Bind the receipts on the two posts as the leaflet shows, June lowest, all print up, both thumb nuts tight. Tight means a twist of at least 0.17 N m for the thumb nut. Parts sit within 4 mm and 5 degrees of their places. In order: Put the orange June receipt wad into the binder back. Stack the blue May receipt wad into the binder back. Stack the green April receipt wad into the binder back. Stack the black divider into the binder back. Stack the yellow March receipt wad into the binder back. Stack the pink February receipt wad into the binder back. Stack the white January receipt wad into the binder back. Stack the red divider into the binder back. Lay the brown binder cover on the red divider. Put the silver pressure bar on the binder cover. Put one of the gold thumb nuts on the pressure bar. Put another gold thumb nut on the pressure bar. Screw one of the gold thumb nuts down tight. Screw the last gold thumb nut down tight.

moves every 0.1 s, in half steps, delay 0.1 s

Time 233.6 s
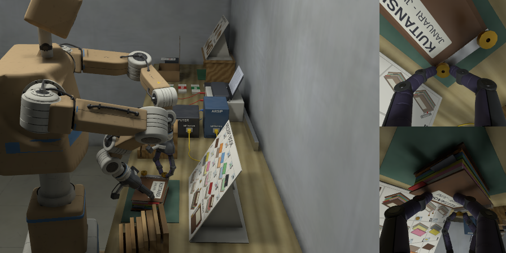C522 R467701579546576546430500571034t500475646i500525646e476613523 L481699613500600500441499581018t500518645i500484646e454601649

L498498501500614500500
L498496501498614501500e503472486
L498496501498612501500
L498498501499612498500
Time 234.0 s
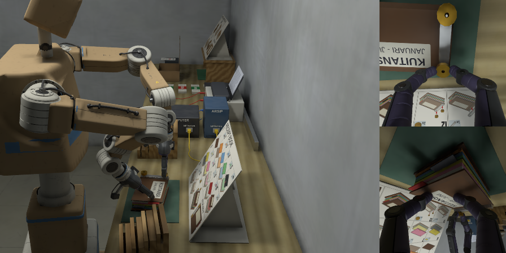C522 R467701579546576546430500571034t500475646i500525647e476613523 L481699613499600500519500598018t500518645i500484646e454596647

Ri500500501 L498496501499616498500
L498496501500614500500e504484488
Rt500501500 L498498501500616500500e503496493
L498496501500614500500e502502499
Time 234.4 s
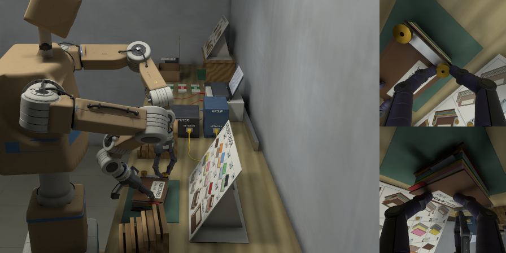C522 R467701579546576546430500571034t500475646i500525647e476613523 L481699613499600500580501560018t500518645i500484646e454593645

L498496501499614498500e499502503
L500498500499616498500e502500499
Ri500500501 L500498500500616500500e502506499
Re499498506 L500496500500614500500e500506500
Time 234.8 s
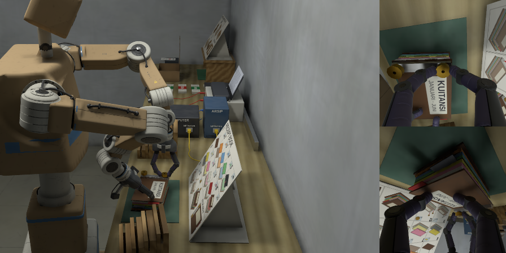C522 R467701579546576546430500571034t500475646i500525647e476613523 L481699613499600500596501472018t500518645i500484646e454593645

L500496500499614498500e501500502
Ri500500501 L499498498499614498500e502496496
L497498499500612500500e499502496
Rt500502500 L497496499500612500500e502500499
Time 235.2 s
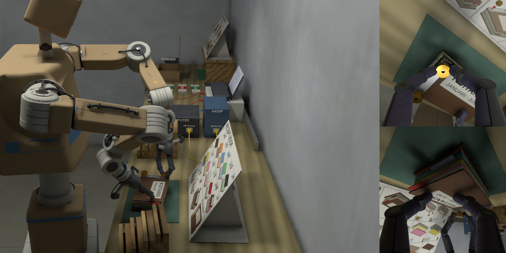C522 R467701579546576546430500571033t500475646i500525647e476613523 L481699613500600500552500415018t500518645i500484646e454593645

L497496499500612500500e501500497
L497498499500616500500e502504499
L497498499500614500500e503506501
L497496499498614501500
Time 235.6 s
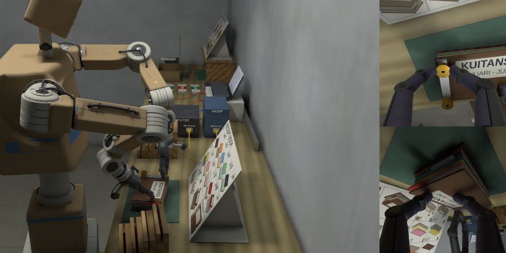C522 R467701579546576546430500571033t500475646i500525647e476612523 L481699613500600501474500404018t500518645i500484646e454593645

L497498499498616501500
L497498499500588500500
L497496499500546500500
hold
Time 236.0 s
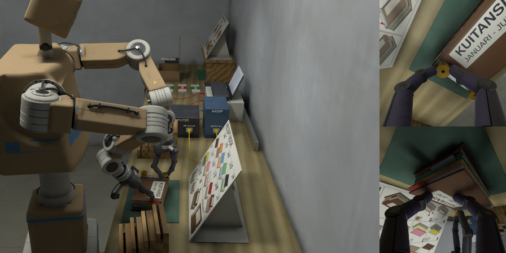C522 R467701579546576546430500571033t500475646i500525647e476612523 L481699613500600501417500444018t500518645i500484646e454591643

hold
L497498499499496498500t500487495i500521491
L497496499499492498500t500496499i500507498
L497496499500482500500t500501500i500499500
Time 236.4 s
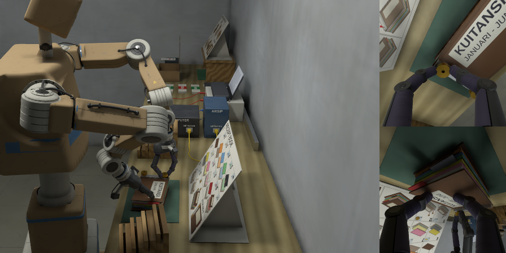C522 R467701579546576546430500571033t500475646i500525647e476613523 L481699613500600500418500443018t500519646i500483647e454590643

L497494499500466500500t500503500i500497500
L497496499500436500500t500505500i500496500
Ri500499500 L497496499500406500500t500507500i500494499
L498498501500390500500t500504500i500494499
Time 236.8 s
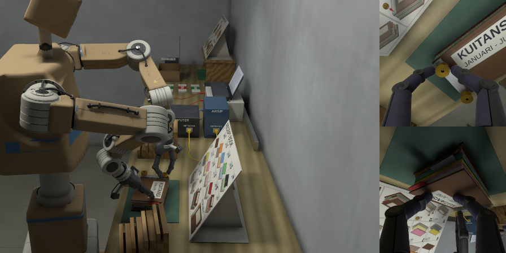C522 R467701579546576546430500571033t500475646i500525647e476612523 L481698612500600500449500414028t500524646i500479647e454593645

L498498501500386500500t500501500i500496500
L497498499500388500500i500499500
L498498501501388502500
L498498501501386502500
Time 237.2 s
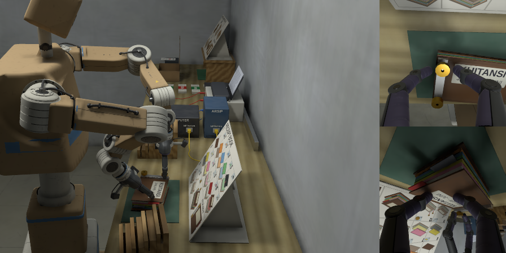C522 R467701579546576546430500571033t500475646i500525647e476613523 L481698613500600499518499402033t500525646i500475646e454597648

Rt500501499 L497498499502386499500
L497498499502388499500
L497498499500390500500
Rt500502500 L497498499500388500500
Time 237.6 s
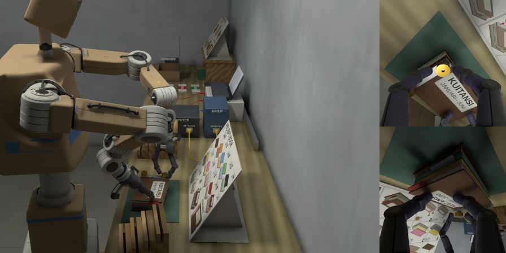C522 R467701579546576546430500571033t500475646i500524646e476613523 L481698613500600500590500456033t500525646i500475646e453604651

L497498499501388502500e497514499
Rt500503499i500495499 L497498499501388502500e501506494
Rt500507498i500489497 L499498498502388499500e503498493
Rt500510498i500485496 L499498498502390499500
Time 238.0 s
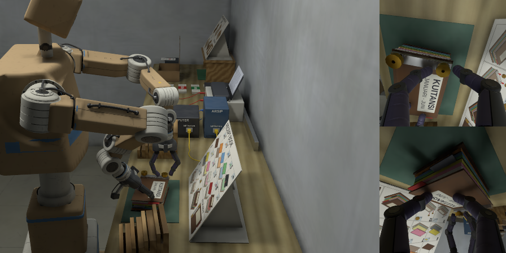C522 R467701579546576546430500571032t500475645i500524646e476613523 L481698613499600500597501526033t500525646i500475646e453606651

Rt500508498 L499496498500388500500e501500497
Rt500504499i500496499 L498498501500388500500e501496497
Rt500493502i500512503 L498496501500390500500e501500497
Rt500491503i500513504 L496498501500388500500e502500496
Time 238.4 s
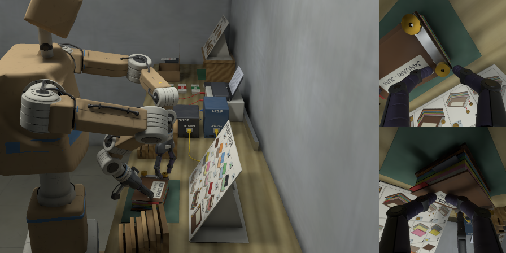C522 R468702579546576545430501571014t500482644i500512643e476613523 L481698613500600500548500588033t500525646i500475646e453606651

Rt500490503 L496498501500386500500
Rt500491503i500508502 L497498499500386500500e502500496
Rt500491503i500508502 L498498501500388500500e502496496
Rt500492503i500509502 L499496498500390500500e501500497
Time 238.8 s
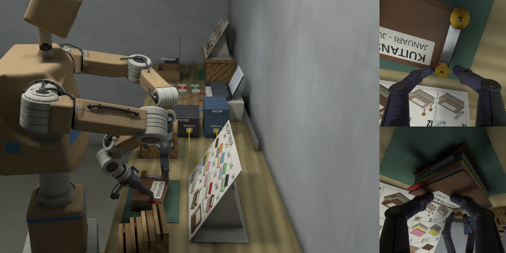C522 R467702579546576545430500571027t500477645i500520645e476613523 L481698613500600500468500595033t500525646i500475646e453606651

Ri500508502 L499498498500388500500e501500497
Rt500493502i500507502 L498498501500388500500e502500499
L497498499500388500500e500500500
L499496498500388500500
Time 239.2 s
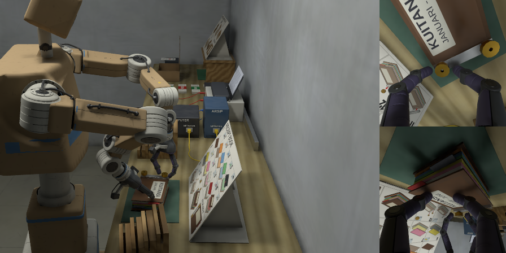C522 R467701579546576545430500571035t500474647i500525646e476613523 L481698613500600500405500532033t500525646i500475646e453606651

L499496498500396500500
L497498499500434500500
Rt500496501 L497498499500474500500
Rt500497501
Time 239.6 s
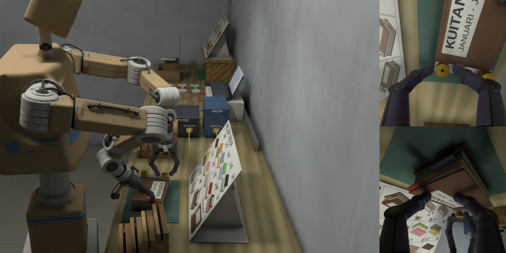C522 R467701579546576545430500571036t500473647i500525647e476613523 L481698613500600500401500483033t500525646i500475646e452608652

Ri500504502 L497498499
Ri500503502
Rt500498501
Rt500498500
Rt500499500 L498498497
Ri500503501
Rt500500499
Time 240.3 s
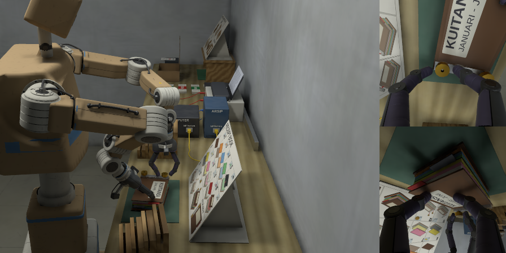C522 R467701579546576546430500571036t500473647i500525647e476613523 L481698613500600500401500483033t500525646i500475646e452609652

Rt500501500
hold
Lt500490500i500510500
Rt500501500 L498498501t500496499i500507498
Rt500502500i500502501 L498498501502502499500t500497500i500504500
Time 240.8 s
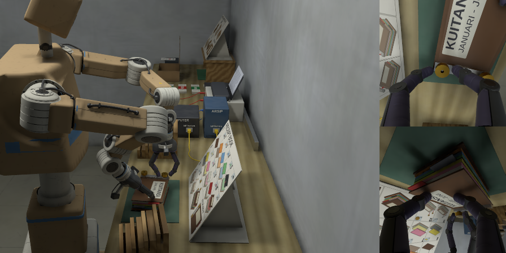C522 R467701579546576546430500571036t500473646i500526647e476613523 L481698612500600500401500483025t500520646i500479647e452609651

L498498501t500499500i500502500
L497498499500504500500t500491498i500512497
Rt500502500i500501501 Lt500484494i500522491
L498498501500504500500t500482492i500526488
